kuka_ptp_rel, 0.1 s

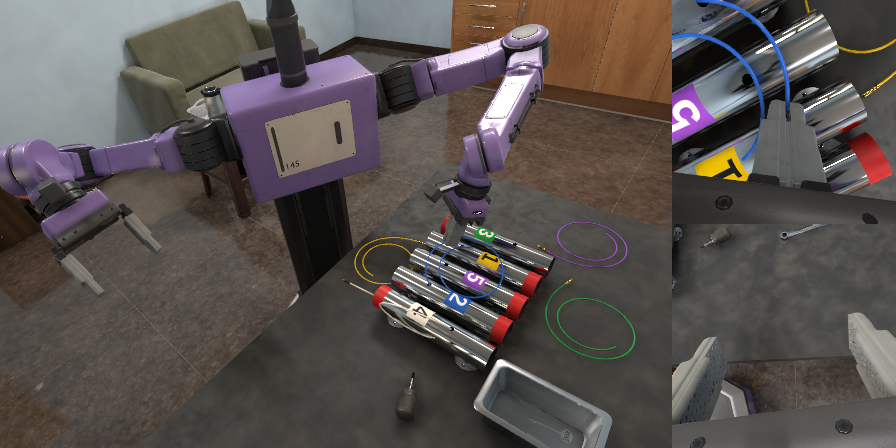R joints 100 111 109 124 93 86 -44, 410 -393 309, 58 40 -71, 57 -82 0, 94. L joints 125 66 51 125 86 80 -71, 405 203 106, -4 -24 -97, -99 15 0, 2. Torso joints 695. Base. Camera 959 -167 737, -74 17 -65, 33 94 -13

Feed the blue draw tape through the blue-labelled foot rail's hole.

R: PTP_REL {A1 -0.01, A2 0.02, A3 -0.04, A4 -0.04, A5 0.02, A6 -0.01, A7 -0.06}
L: PTP_REL {A1 -0.13, A2 -1.50, A3 0.21, A4 0.01, A5 -0.68, A6 -0.27, A7 3.41}
L: GRIP(0.0)
